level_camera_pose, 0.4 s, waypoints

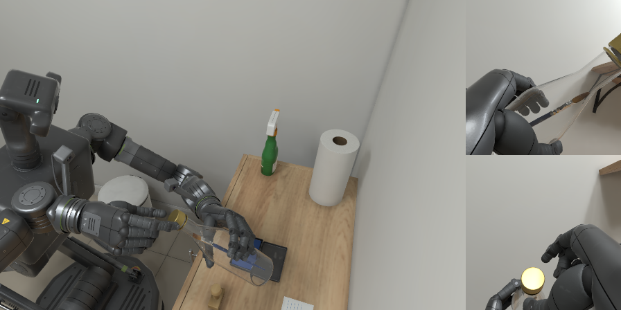R -121 496 378, 86 42 30, 49 -46 -74, 33, tips 15 14 125, 15 80 125, 6 43 74, -10 40 66, -21 39 60. L -22 594 364, -2 12 -99, -72 69 10, 45, tips 16 -17 124, 21 -78 125, 4 -77 124, -13 -82 121, -28 -91 108. Camera 1666, 0 67 74, 100 0 0
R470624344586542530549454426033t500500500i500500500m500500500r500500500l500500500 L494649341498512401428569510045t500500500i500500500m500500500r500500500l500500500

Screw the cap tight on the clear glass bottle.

R470624343567539563568435468033l501500499 L494648341498512401428568510030t500465491i500516498m500509498r500503500l500501500
